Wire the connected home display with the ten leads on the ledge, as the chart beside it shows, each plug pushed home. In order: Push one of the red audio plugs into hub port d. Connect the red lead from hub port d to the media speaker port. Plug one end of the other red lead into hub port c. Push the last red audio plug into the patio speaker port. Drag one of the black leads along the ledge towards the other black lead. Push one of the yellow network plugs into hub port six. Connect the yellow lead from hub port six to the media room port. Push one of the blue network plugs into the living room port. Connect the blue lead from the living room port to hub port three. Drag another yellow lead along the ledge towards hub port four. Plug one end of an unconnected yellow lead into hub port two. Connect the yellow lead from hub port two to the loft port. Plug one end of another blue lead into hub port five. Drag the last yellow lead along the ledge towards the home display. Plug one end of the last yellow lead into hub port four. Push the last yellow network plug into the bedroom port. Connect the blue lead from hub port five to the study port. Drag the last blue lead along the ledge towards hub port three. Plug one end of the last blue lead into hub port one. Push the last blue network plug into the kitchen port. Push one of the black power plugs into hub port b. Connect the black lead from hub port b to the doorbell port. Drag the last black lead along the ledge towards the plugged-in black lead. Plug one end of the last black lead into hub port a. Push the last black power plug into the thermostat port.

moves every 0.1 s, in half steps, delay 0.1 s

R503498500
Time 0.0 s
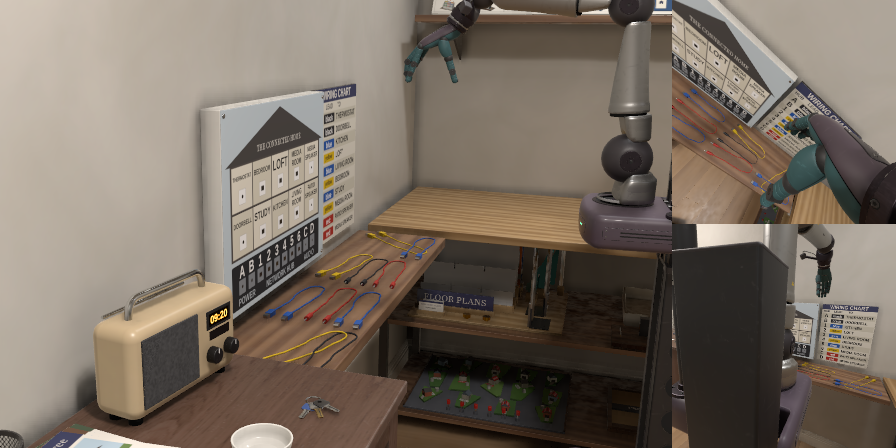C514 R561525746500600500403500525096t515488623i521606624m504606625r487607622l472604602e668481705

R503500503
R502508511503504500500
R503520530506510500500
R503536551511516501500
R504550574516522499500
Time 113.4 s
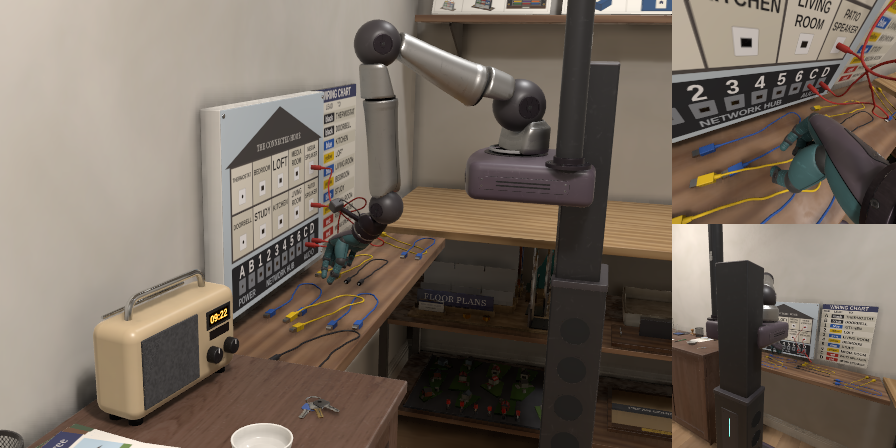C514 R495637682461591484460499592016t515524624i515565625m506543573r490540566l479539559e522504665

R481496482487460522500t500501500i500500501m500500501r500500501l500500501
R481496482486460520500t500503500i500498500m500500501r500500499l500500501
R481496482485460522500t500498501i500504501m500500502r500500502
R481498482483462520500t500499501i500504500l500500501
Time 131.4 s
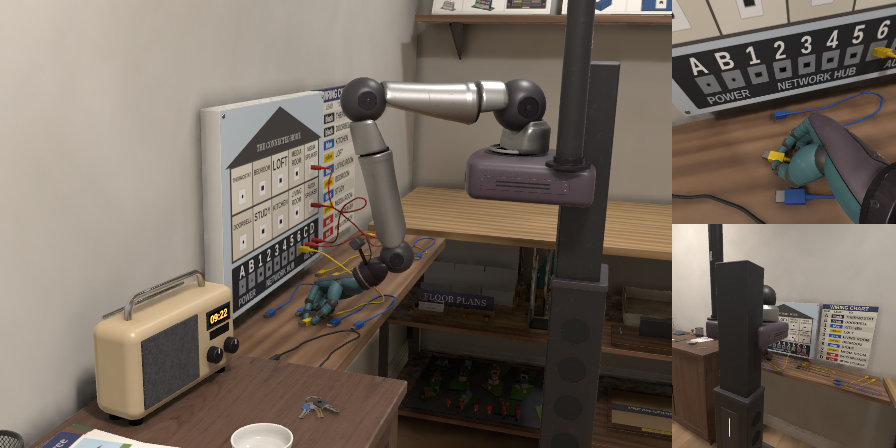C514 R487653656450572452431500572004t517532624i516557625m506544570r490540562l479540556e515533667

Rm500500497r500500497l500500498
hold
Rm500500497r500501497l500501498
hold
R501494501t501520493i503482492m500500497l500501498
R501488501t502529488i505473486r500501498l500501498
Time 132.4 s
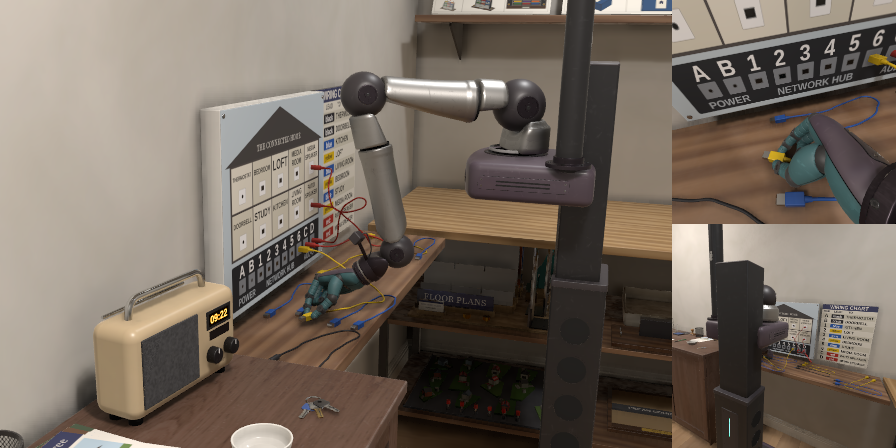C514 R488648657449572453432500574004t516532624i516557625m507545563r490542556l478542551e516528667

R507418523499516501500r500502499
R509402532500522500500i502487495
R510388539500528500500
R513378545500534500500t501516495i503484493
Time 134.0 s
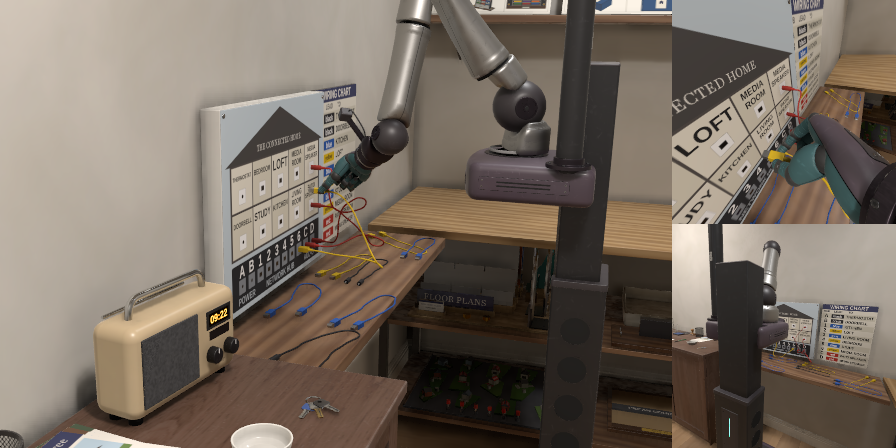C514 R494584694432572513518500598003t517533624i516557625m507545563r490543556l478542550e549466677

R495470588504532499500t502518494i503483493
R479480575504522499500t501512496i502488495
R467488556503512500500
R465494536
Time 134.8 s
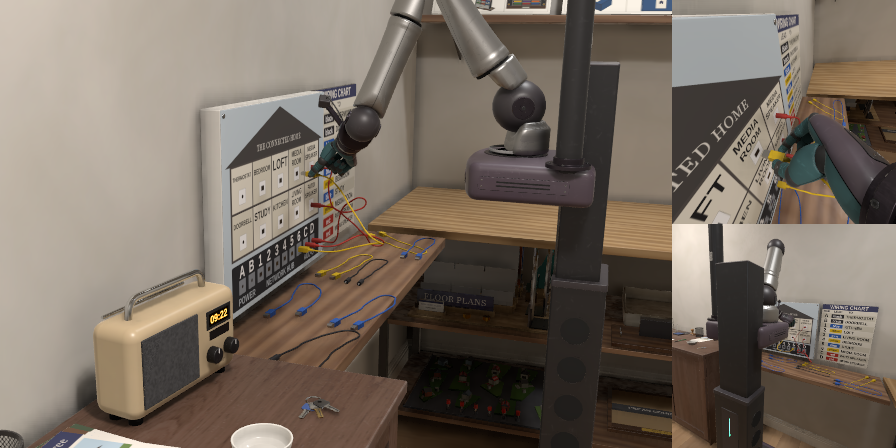C514 R488580710435572525533497594004t517533624i516557625m507545563r490543556l478542550e549466682

hold
R493500504500500494500t501511497i502489496
R484498506499500490500t501510497i502490497
R483498507496500490500t501509497i502491497
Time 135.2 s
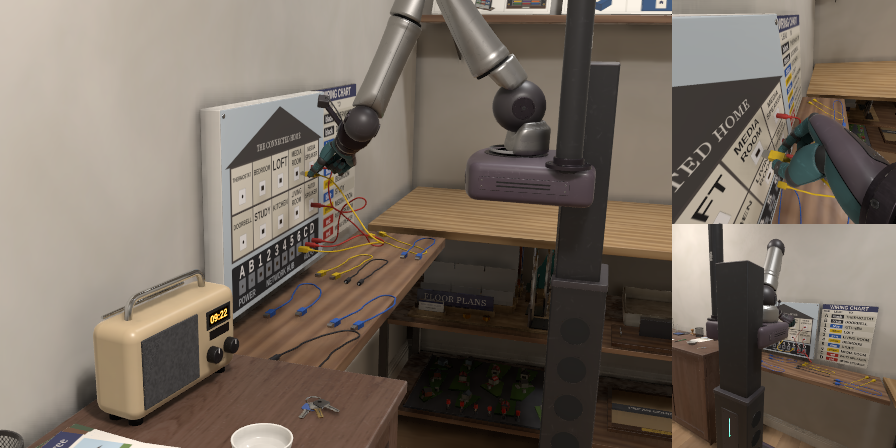C514 R487580710437573525533496594004t517532624i516557625m507545563r490543556l478542550e549467682

R487498506498500494500i501491497
R491498505t501508498i501491497
R493498504i501492497
R493498504
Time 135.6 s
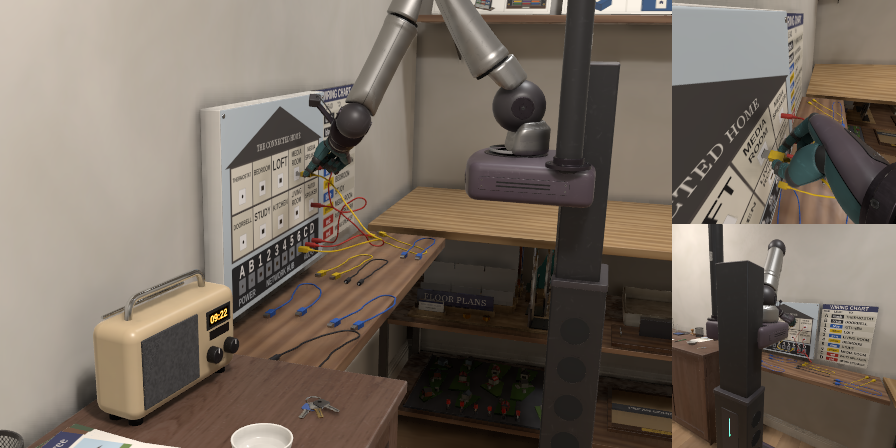C514 R485580711439575525533496594004t517532624i516558625m507545563r490543556l478542550e549467683

R494498505
R494500505t501510497i501491497
R496500504t502512497i502489497
Rt502513496i502487496
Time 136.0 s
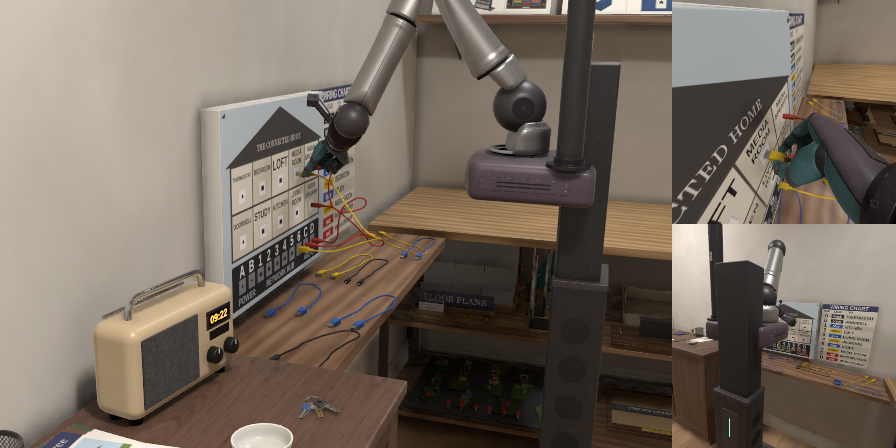C514 R484580711439575525533496594004t516533624i516558625m507545563r490543556l478542550e548467684

Rt503514495i503485494
Rt503516495i503483493
Ri503482493
hold
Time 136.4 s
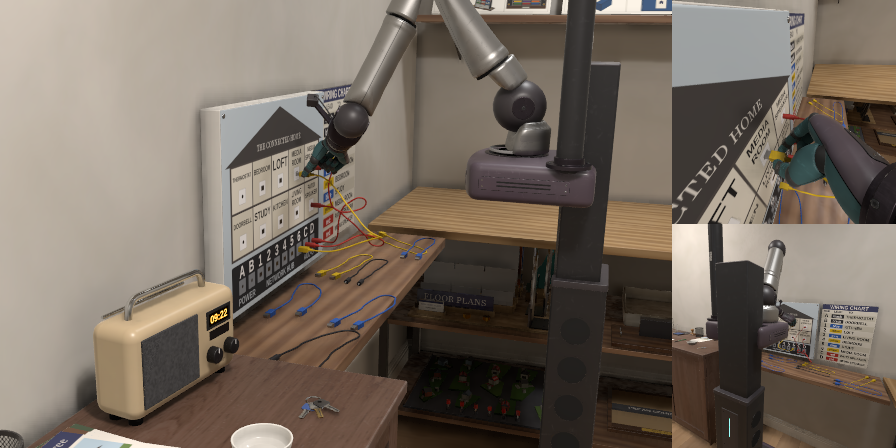C514 R484580711439575525533496594003t516533624i516557625m507545563r490543556l478542550e548467684

Rt503517494i503483493
hold
hold
R496498504
R493498504
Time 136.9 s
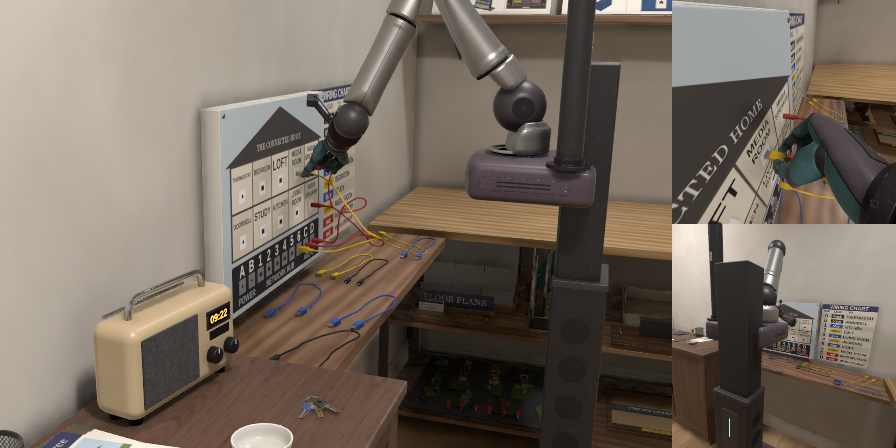C514 R484580711439575525533496594003t516533624i516558625m507545563r490543556l478542550e548467684

R493500504
hold
hold
R491498502t504520493i504479491
R487498503t505527489i506473487
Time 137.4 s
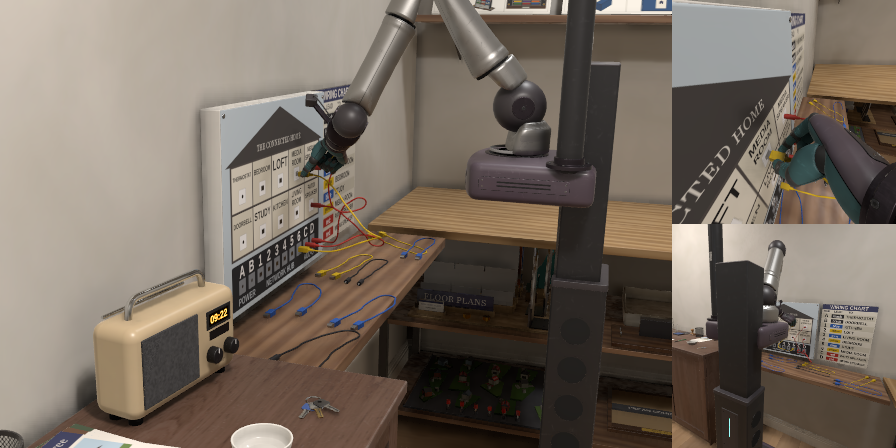C514 R483580711439575525533496594003t516533624i516558625m507545563r490543556l478542550e548467684

R483498505t505528488i506472486
R480500504i506471486
R477500504i506471485
R476500503
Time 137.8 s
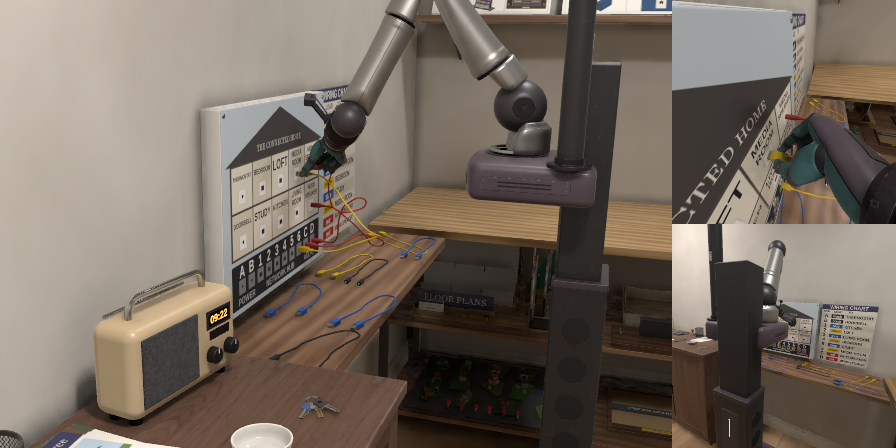C514 R482579712439576525534496594002t514535623i516558625m507545563r490543556l478542550e547468684

R479502503
hold
R484500503
hold
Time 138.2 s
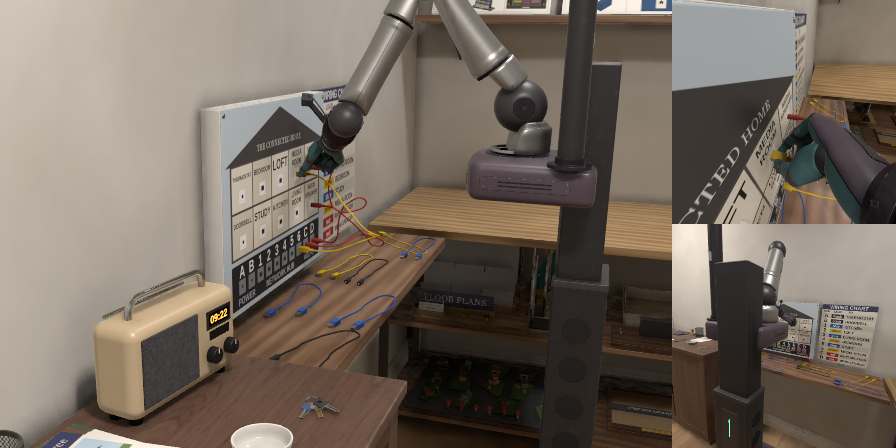C514 R481580712440576525534496594002t514535623i516558625m507545563r490543556l478542550e547468684

Rt504528488
hold
hold
R493500501
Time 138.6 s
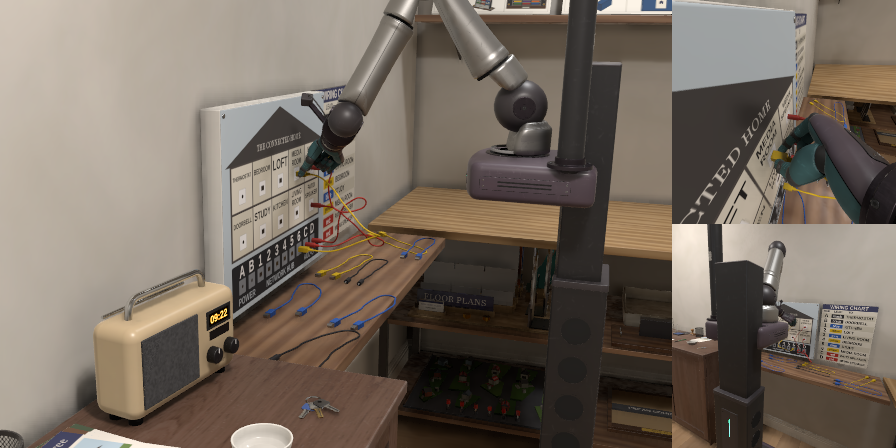C514 R481579712440576525534496594002t513535623i516558625m507545563r490543556l478542550e547468684

R501500499t504521492i504477490
Rt501507498i501492498
R501500499t500499500i500501500
Rt499497500i499503500
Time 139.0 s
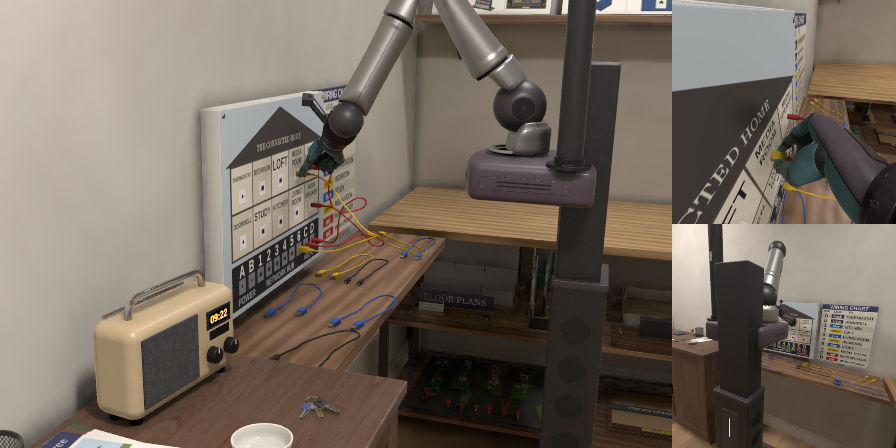C514 R481579712439575525534496594003t514534623i516559626m507545563r490543556l478542550e547468684

Rt499495500i499504499
Rt501493500i499506499m500498503r500498504l501499503
Rt501496501i499506500m500497505
Rt502498501i500503500m500500506r500498507l501498506
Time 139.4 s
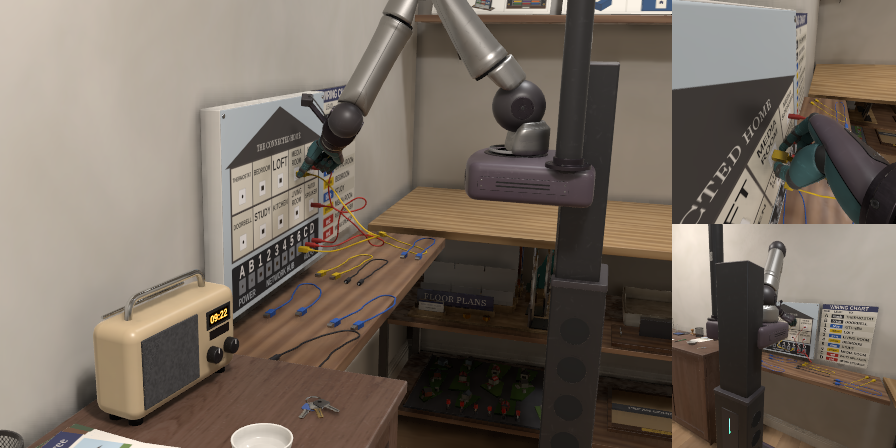C514 R481580711439575525533496594011t513528623i515565625m507544564r490542558l478541552e547468684

Rm500500504r500499504l500499503
Ri500499500r500500504
Rm500500502r500500502l500500502
Rm500500502r500500502
Rr500500502
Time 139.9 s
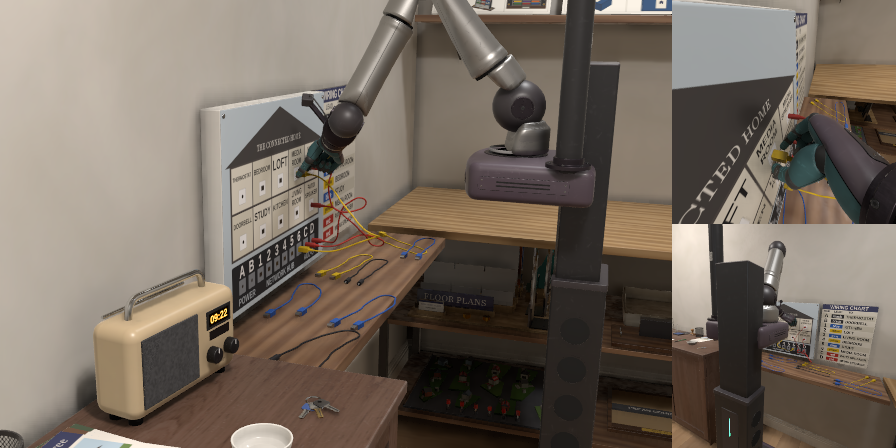C514 R481580711439575525533496594013t515527624i515567625m507543571r490541565l478539558e547468684

Rm500500502l500500502
Rm499500502r500499501
R507494499m499500502
R516486497m500500502l501500501
R530470492
R547456487
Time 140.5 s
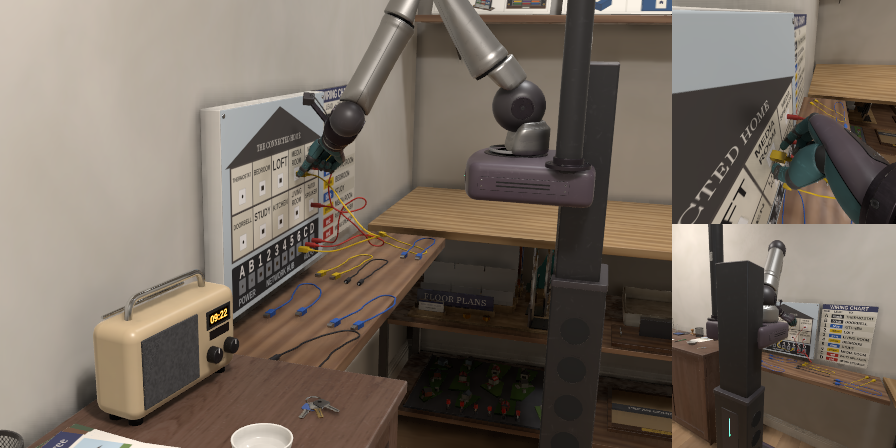C514 R483578711439575525533496594013t515527624i515567625m506543573r490540566l479539560e550466683

R559446482m500501501
R565448483
R555460486
R535476491
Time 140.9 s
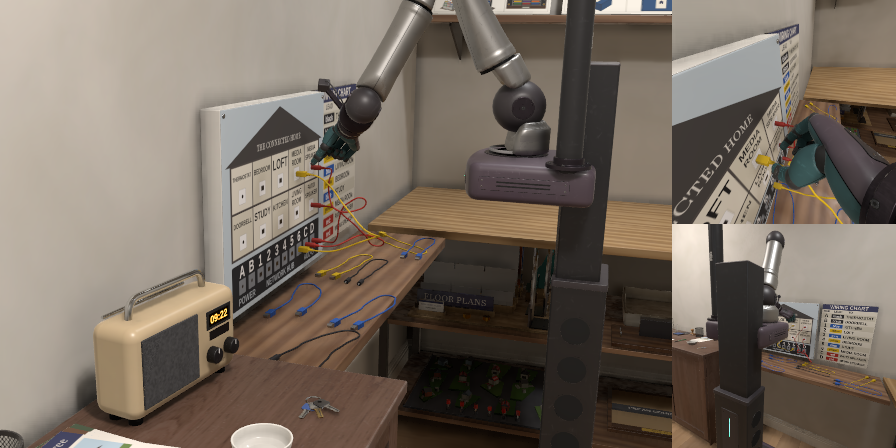C514 R492570707439575525533496594013t515527624i515567625m507544574r490540566l479539560e560459682

R516490497
hold
hold
hold
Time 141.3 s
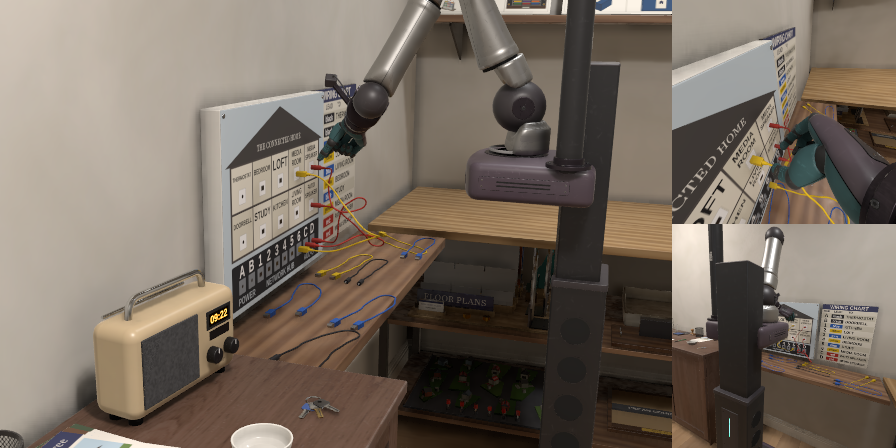C514 R494568707439575525533496594013t515527624i515567625m507544574r490540566l479539560e562458682

B500506500
B500518500
B500531500
B500543500
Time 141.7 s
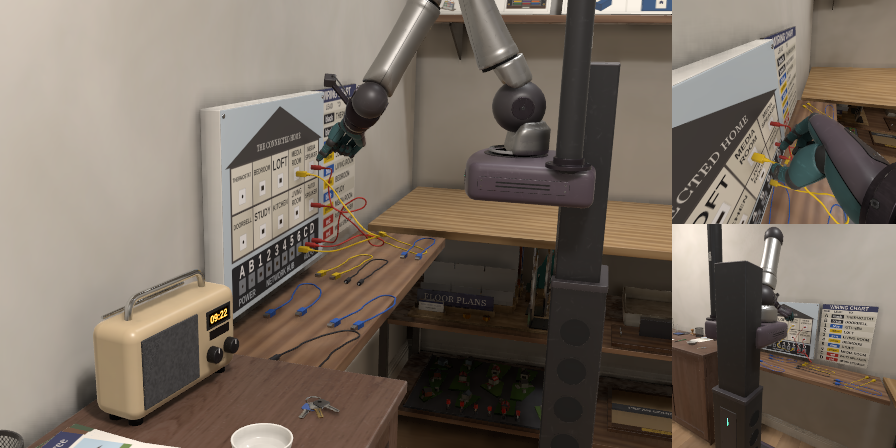C514 R492568702439575524533497594013t515527624i515567625m507544574r490540566l479539560e560458676

B500552500
B500558500
B500561500
B500562500
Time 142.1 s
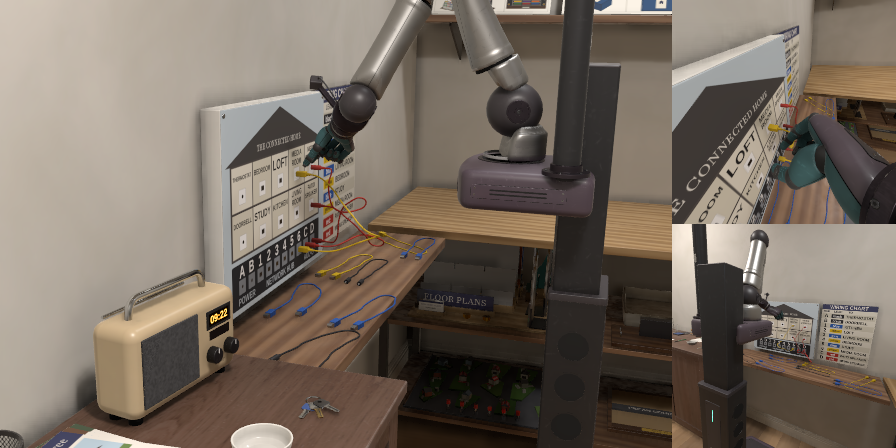C514 R484568679439575525533496594013t515527624i515567625m507544574r490540566l479539560e552458654

B500560500
B500555501
B500547501
B500537500
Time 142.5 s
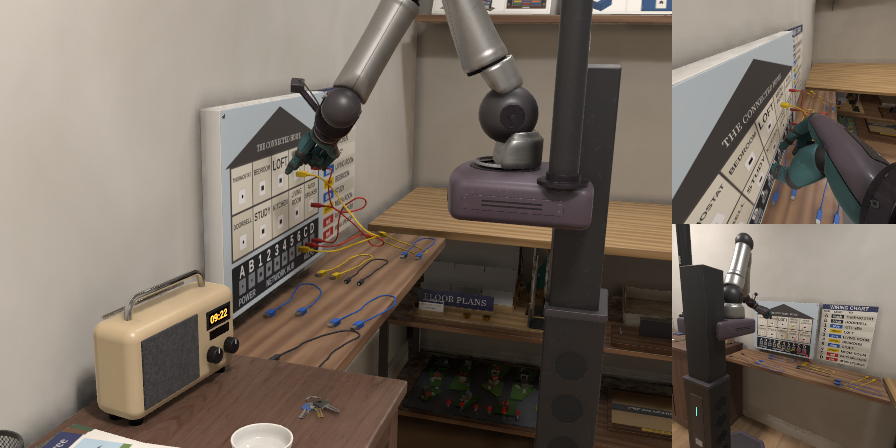C514 R476568656439575525533496594013t515527624i515567625m507544574r490540566l479539560e545458632

B499525499
B499512500
hold
hold
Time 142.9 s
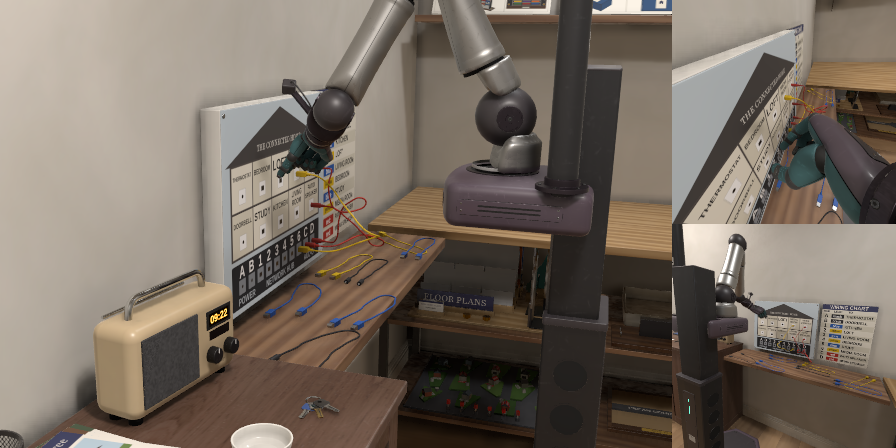C514 R475568650439575525533496594013t515527624i515567625m507544574r490540566l479539560e543458625

hold
hold
hold
hold
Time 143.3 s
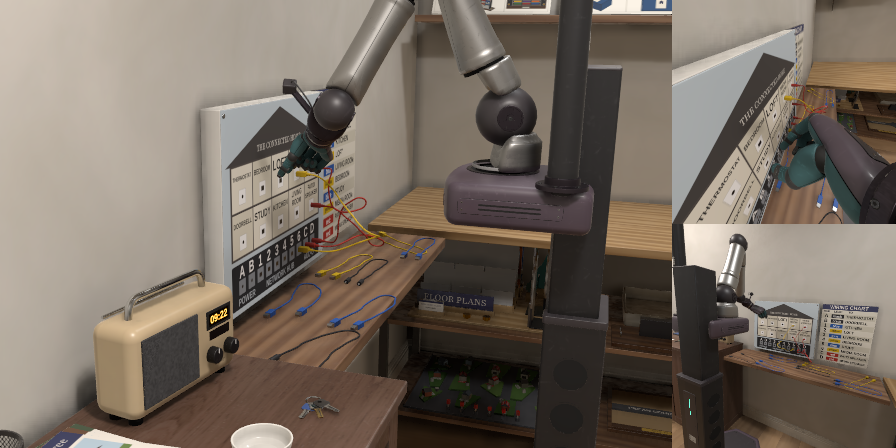C514 R474568650439575525533496594013t515527624i515567625m507544574r490540566l479539560e543458625

hold
R504508504
R505522506
R507538507
R506554510499500501500
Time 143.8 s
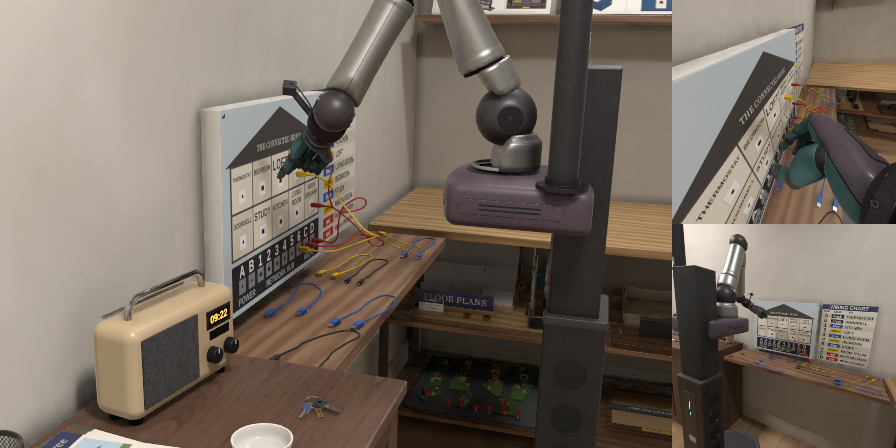C514 R475572651439575525533496594013t515527624i515567625m507544574r490540566l479539560e540460625

R506570513
R506588516
R509604519499500501500
R510616520
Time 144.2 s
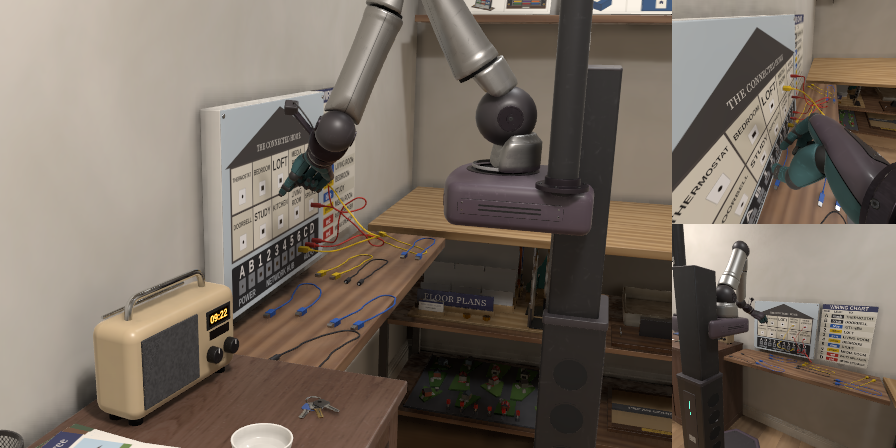C514 R475585653439575524533497594013t515527624i515567625m507544574r490540566l479539560e528468626

R511622522
R511624522497500503500
R511626522
R511626522
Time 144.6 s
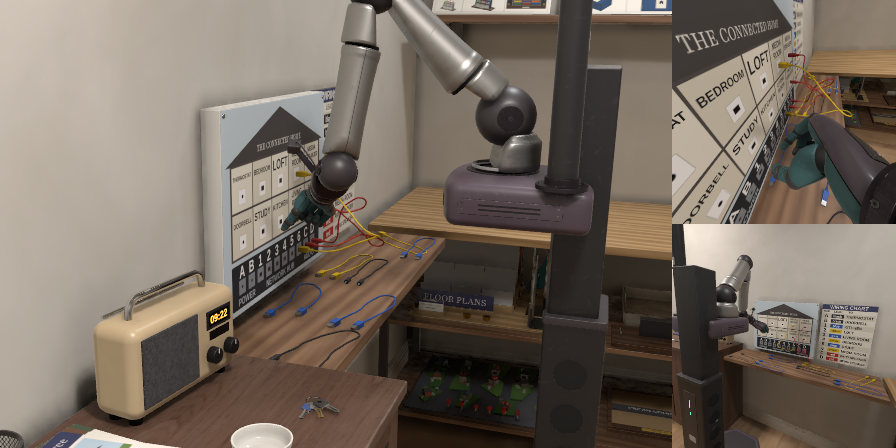C514 R476603656438575524533498594013t515527624i515567625m507544574r490540566l479539560e512484626

R510626523499498501500
R510624523499498501500
R506614522
R500602521499500501500
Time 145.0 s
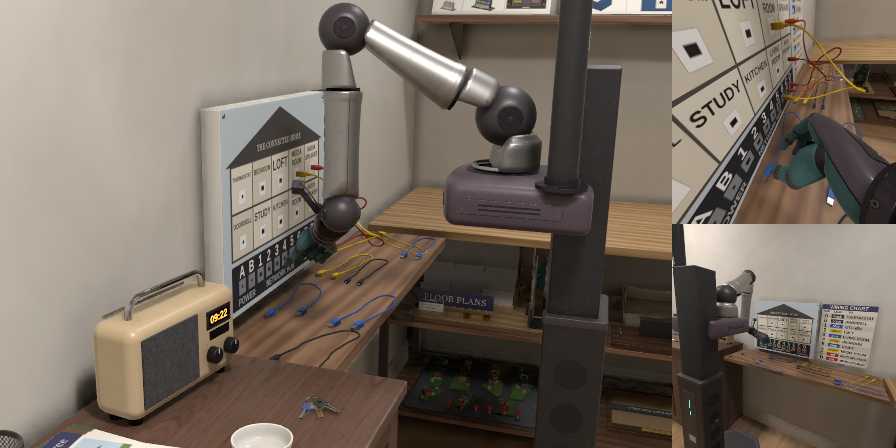C514 R477625659437574523533499594013t515527624i515567625m507544574r490540566l479539560e501504628

R490582519
R482566519
R478546514
R478530511
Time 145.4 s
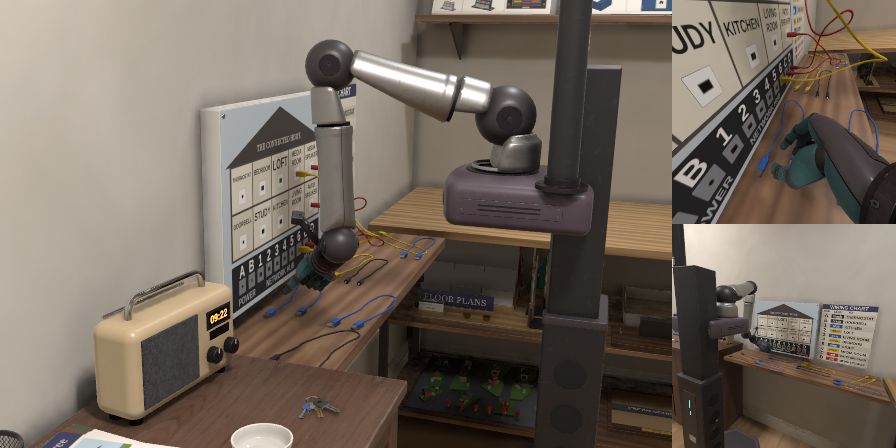C514 R475639662437574522533499594013t515527624i515567625m507544574r490540566l479539560e497517629

R485516508
hold
hold
hold
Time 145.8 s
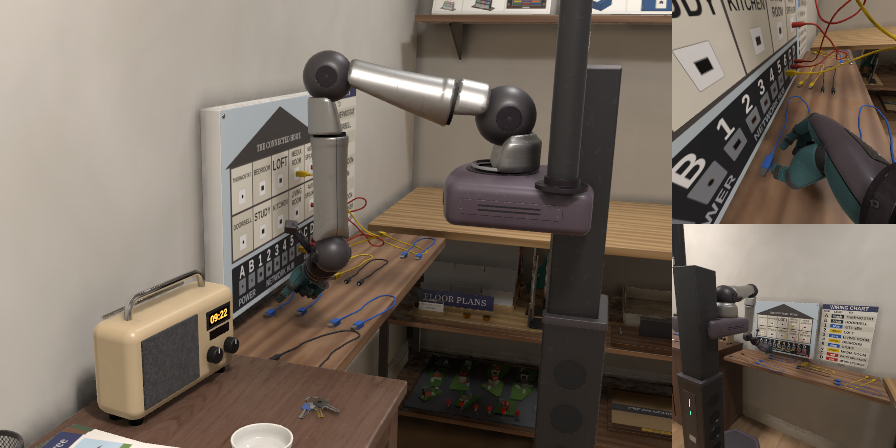C514 R473642664437574522533499594013t515527624i515567625m507544574r490540566l479539560e497519630

R497504503497500500500t500505500i500495500
R488510505499502499500
R478518509497504497500t500505500i500495500
R471524510497504497500t500505500i501495500
R465526512496504496500t500504500i501495500
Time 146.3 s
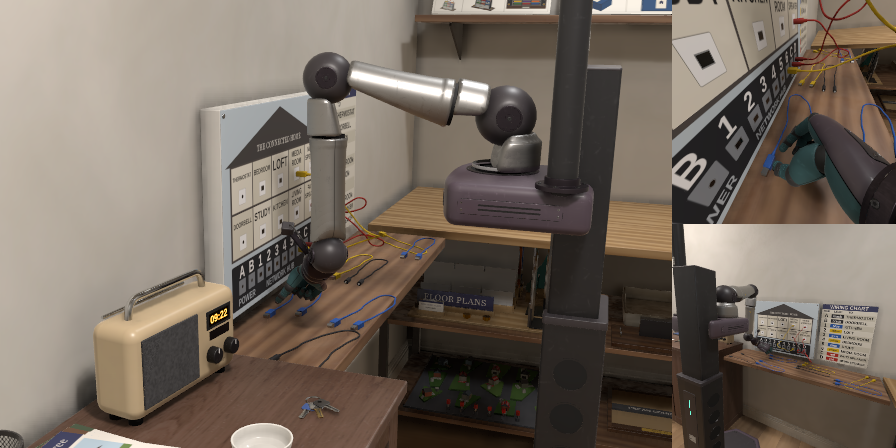C514 R470644665438575522534500594005t515532624i515561625m507544574r490540566l479539560e497521631

R464524513t500504500i501495500
R468518512499502496500t500503499i500496499
R472512511t501508498i501492498m500500498r500501498l500500498
R477508510t500502499i500498499m499500500r499500500l500499500
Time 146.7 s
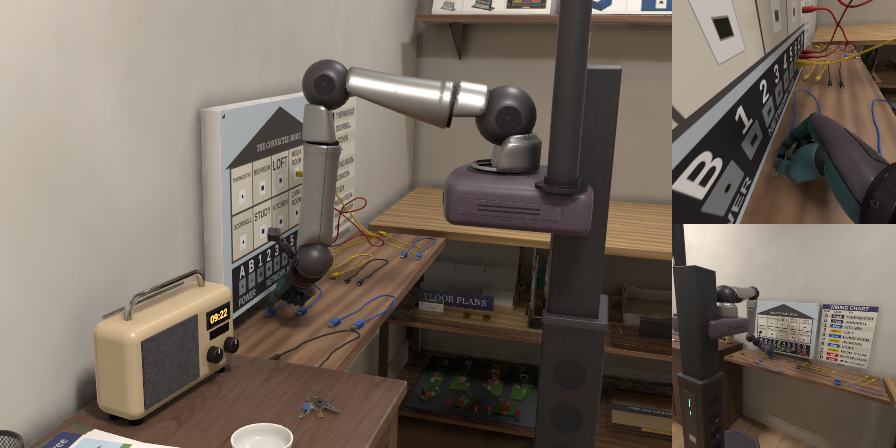C514 R464648667440577522535501593000t515537624i516555625m507544574r490540566l479539560e496524633

R480508507t501505498i501495498m500500499r500500499l500500499
R487512506t499497501i499503501m500500501r500500501l500500501
R493514504t500502500i500498500
R499516501t500501500i500499500m500500498r500501498l500500498
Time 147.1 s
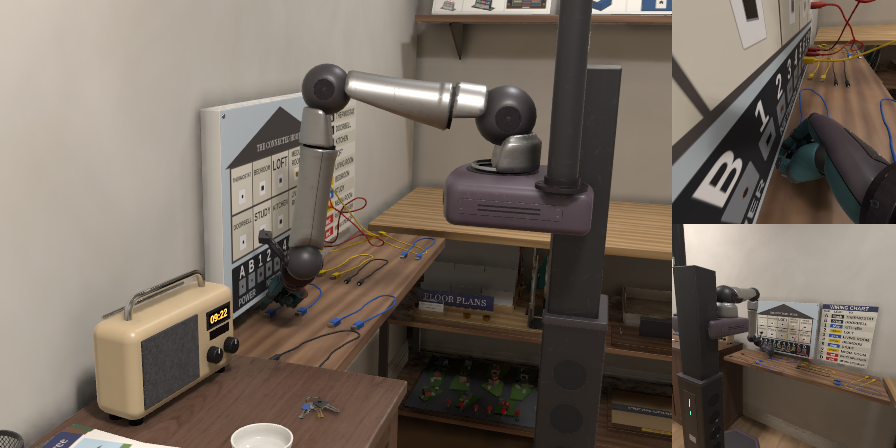C514 R461650668440577522536500593000t515539624i516554625m506544574r490540565l479539559e496526633

R503514500t500499501i500502501m500500501r500500501l501500500
R507510499497498497500m500500501l500500501
R512504495498496494500
R516498491496492490500
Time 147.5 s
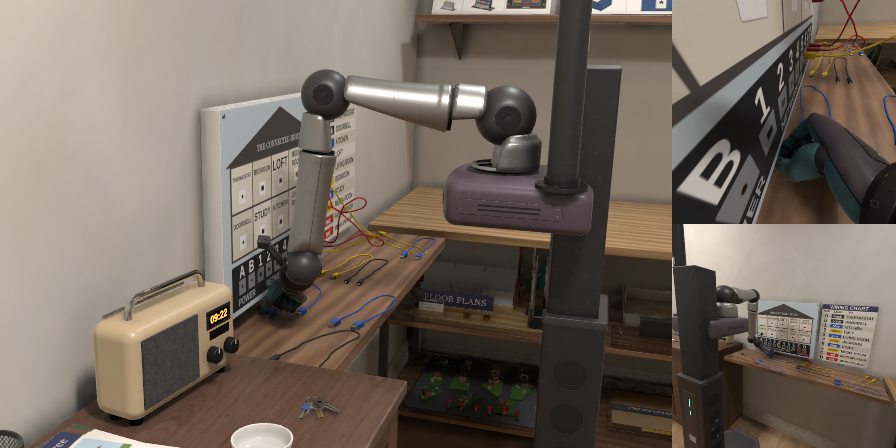C514 R461653668441578522535501594000t516538624i516555626m506544574r490540566l479539560e496528633

R521498487497486487500
R522496483494482484500
R525498480495478483500t499499500
R528496478497476484500
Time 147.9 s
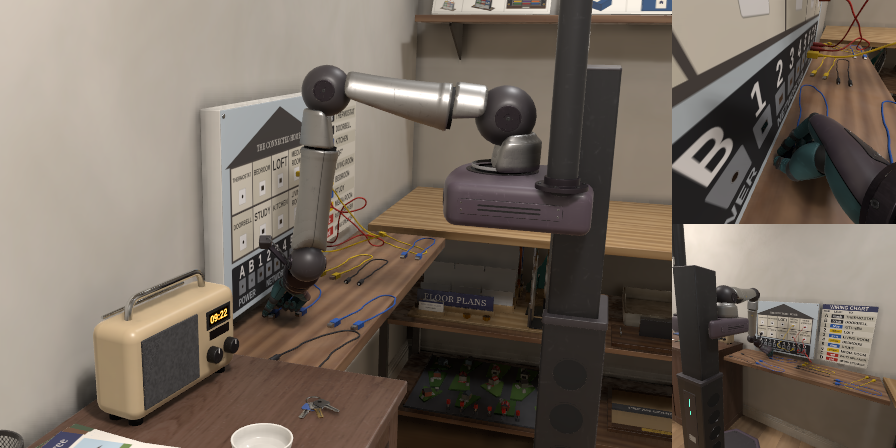C514 R464652664446583514526501597000t516538625i516556626m506544574r490540566l478539560e496524633

R531498475497472487500
R531498475498474491500
R527498476499478496500
R521498481500484500500t499500500
